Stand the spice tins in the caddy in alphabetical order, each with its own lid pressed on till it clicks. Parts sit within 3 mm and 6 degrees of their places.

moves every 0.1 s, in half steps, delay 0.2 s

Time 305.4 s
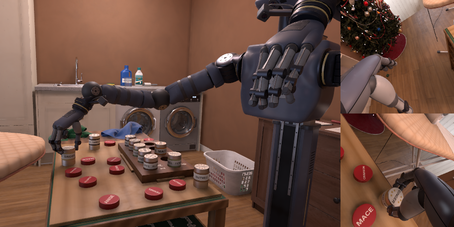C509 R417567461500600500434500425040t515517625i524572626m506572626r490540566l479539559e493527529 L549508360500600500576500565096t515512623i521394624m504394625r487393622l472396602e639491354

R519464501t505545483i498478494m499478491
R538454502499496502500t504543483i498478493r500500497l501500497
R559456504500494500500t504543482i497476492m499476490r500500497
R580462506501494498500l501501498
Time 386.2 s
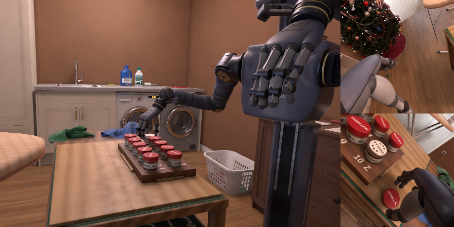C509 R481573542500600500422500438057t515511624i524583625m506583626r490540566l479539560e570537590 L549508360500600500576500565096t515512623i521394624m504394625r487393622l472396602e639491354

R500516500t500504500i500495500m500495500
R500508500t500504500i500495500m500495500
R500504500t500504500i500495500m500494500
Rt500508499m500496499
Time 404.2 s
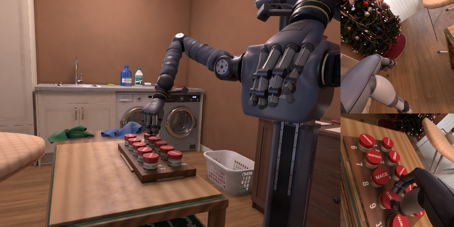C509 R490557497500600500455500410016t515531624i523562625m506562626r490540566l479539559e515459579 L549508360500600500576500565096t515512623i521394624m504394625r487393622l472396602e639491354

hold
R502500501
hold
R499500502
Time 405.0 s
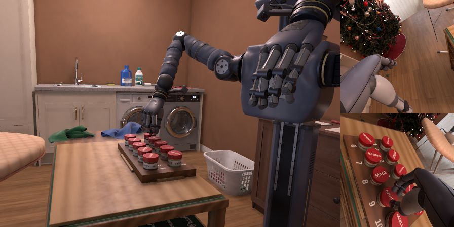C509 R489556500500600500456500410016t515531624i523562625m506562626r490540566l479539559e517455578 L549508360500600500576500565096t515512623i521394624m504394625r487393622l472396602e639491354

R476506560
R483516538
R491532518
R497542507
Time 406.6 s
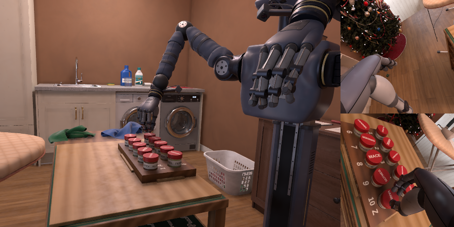C509 R484557512500600500456500410016t515531625i524562625m506562625r490540566l479539559e519445573 L549508360500600500576500565096t515512623i521394624m504394625r487393622l472396602e639491354

hold
hold
hold
hold
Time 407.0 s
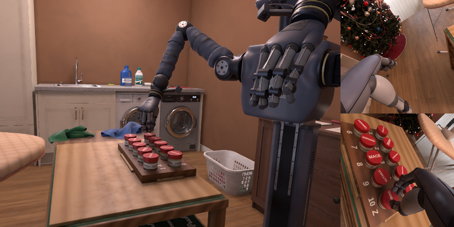C509 R484557512500600500456500410016t515531625i524562625m507562625r490540566l479539559e519445573 L549508360500600500576500565096t515512623i521394624m504394625r487393622l472396602e639491354

R492488510t500493500i500507500m500507500
R481474521t500485500i500516500m500516500
R466458532t500478500i500522500m500522500
R455448543
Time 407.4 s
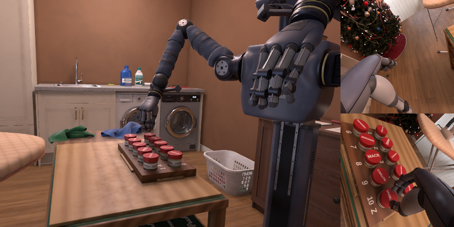C509 R483556513500600500456500410023t515528625i524566625m507566625r490540566l479539559e519443571 L549508360500600500576500565096t515512623i521394624m504394625r487393622l472396602e639491354

R449444548e512452442
R449448553e516476481
R448456555e513492501
R447462557e507502509
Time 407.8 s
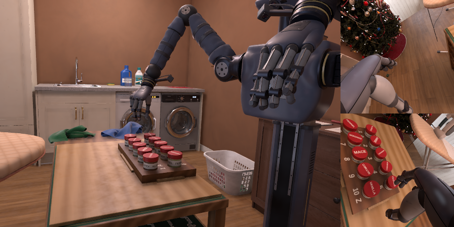C509 R472543523500600500456500410062t515508625i524585625m507585625r490540566l479539559e522430557 L549508359500600500576500565096t515512623i521394624m504394625r487393622l472396602e639491354

R447468552e499508513
R451474547e491510507
R462484537e487510501
R474492526e487508499
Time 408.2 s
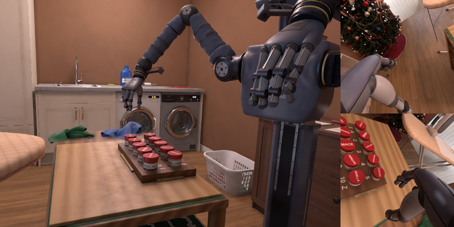C509 R462537533500600500456500410062t515508625i524585625m507585625r490540566l479539559e523430558 L549508360500600500576500565096t515512623i521394624m504394625r487393622l472396602e639491354

R487496512e494504500
R497500503e498502499
Re500502500
hold
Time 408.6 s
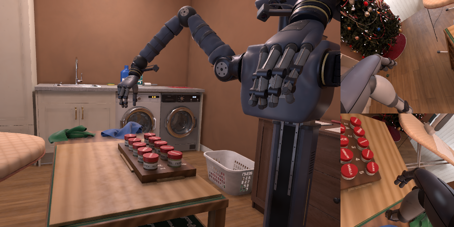C509 R457535538500600500456500410062t515508625i524585625m507585625r490540566l479539559e521432558 L549508360500600500576500565096t515512623i521394624m504394625r487393622l472396602e639491354

hold
hold
hold
hold
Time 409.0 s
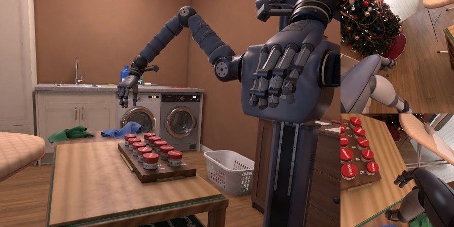C509 R458535538500600500456500410062t515508625i524585625m507585625r490540566l479539559e521432558 L549508360500600500576500565096t515512623i521394624m504394625r487393622l472396602e639491354

hold
hold
hold
hold
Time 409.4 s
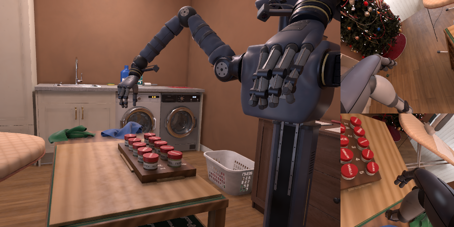C509 R458535538500600500456500410062t515508625i524585625m507585625r490540566l479539559e521432558 L549508360500600500576500565096t515512623i521394624m504394625r487393622l472396602e639491354

done
